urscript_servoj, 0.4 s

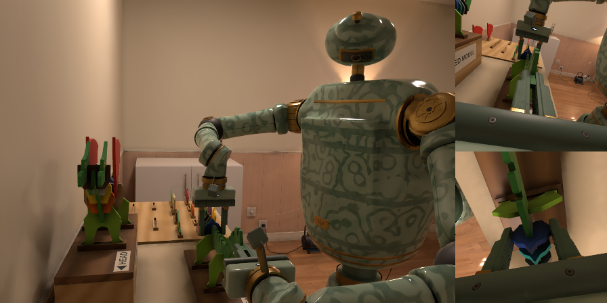R joints 84 38 -97 113 -135 97 -32, 412 -138 96, 0 0 -100, 98 -17 0, 49. L joints 37 35 -35 73 -75 101 -126, 462 144 161, -17 -98 1, -98 17 0, 6. Torso joints 330. Base. Camera 745 693 428, -40 -91 -12, -92 40 4
servoj([1.4737, 0.6579, -1.6867, 1.9789, -2.3513, 1.6880, -0.5550]) # right
rq_move(142) # right
servoj([0.6526, 0.6192, -0.6113, 1.2790, -1.3149, 1.7596, -2.2043]) # left
rq_move(242) # left
set_torso([0.330])
set_base([0.000, 0.000, 0.0000])

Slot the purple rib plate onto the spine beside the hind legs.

servoj([1.4742, 0.6543, -1.6914, 1.9742, -2.3513, 1.6916, -0.5567]) # right
rq_move(107) # right
servoj([0.6531, 0.6198, -0.6112, 1.2798, -1.3154, 1.7594, -2.2032]) # left
rq_move(255) # left
set_base([0.000, 0.000, -0.0004])
